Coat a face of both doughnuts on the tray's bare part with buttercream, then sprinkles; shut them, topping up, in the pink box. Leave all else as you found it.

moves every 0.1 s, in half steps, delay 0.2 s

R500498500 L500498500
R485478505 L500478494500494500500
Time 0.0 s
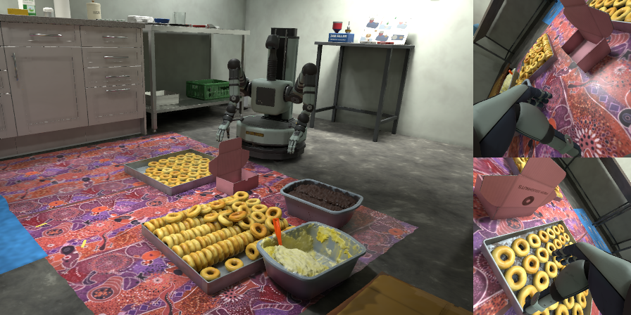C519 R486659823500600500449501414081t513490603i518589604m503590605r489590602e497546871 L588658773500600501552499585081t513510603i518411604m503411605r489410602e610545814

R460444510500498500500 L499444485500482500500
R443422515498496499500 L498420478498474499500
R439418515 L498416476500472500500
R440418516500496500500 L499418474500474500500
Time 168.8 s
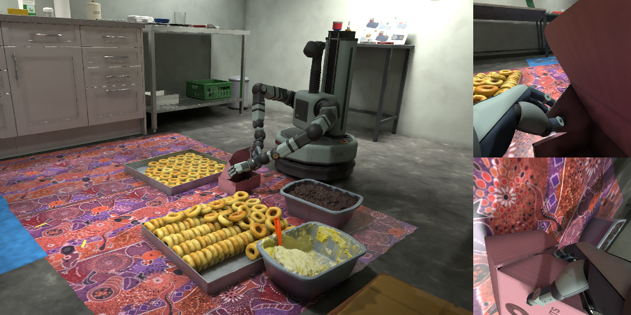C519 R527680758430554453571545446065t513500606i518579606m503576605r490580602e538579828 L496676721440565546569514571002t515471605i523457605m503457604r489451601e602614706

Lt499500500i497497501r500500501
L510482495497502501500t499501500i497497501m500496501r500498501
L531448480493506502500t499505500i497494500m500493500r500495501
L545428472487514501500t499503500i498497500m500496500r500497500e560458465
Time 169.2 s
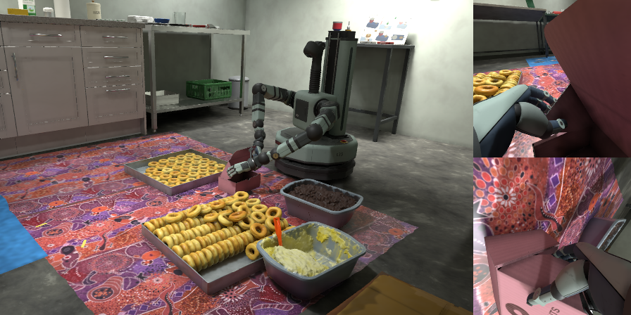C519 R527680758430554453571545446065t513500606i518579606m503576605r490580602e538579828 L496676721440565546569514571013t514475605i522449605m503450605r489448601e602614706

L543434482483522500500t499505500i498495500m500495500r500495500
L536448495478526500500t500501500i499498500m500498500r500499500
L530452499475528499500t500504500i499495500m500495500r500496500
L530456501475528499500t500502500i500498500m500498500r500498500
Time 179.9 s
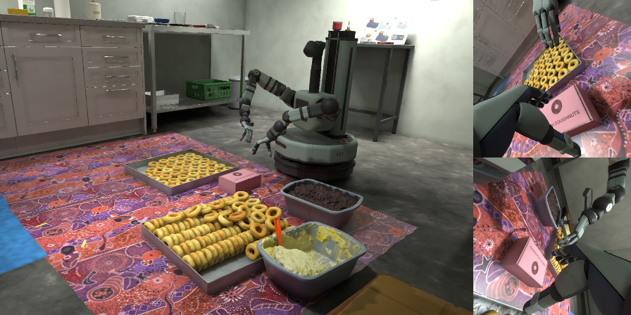C519 R518652793471590468549485414081t513489603i518589604m503589606r490590602e532562876 L542657746500600500589500454081t512510603i518411604m503411605r490411602e617579700

L500498500
hold
hold
L501500498
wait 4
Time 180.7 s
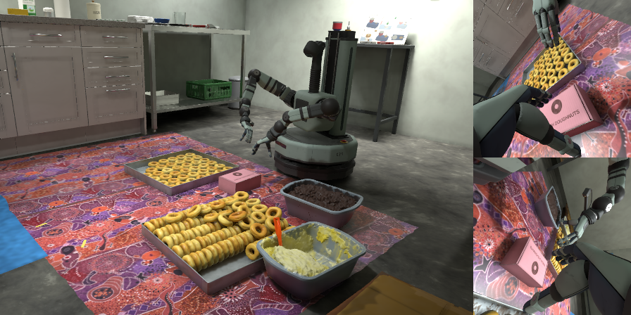C519 R518652793471590468549485414081t513489603i518589604m503589606r490590602e532562876 L542657745500600500589500454081t512510603i518411604m503411605r490410602e617579700

hold
hold
hold
hold
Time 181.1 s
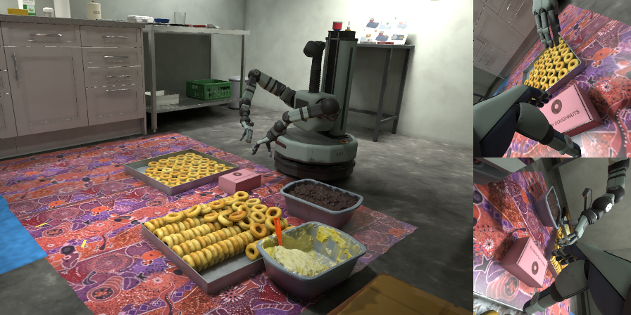C519 R518652793471590468549485414081t513489603i518589604m503589606r490590602e532562876 L542657745500600500589500454081t512510603i518411604m503411605r490410602e617579700

hold
hold
hold
hold
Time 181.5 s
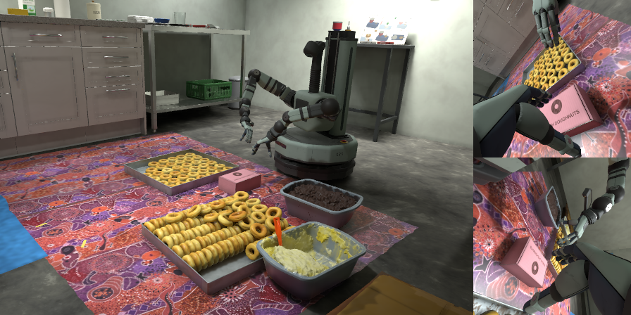C519 R518652793471590468549485414081t513489603i518589604m503589606r490590602e532562876 L542657745500600500589500454081t512510603i518411604m503411605r490410602e617579700

done
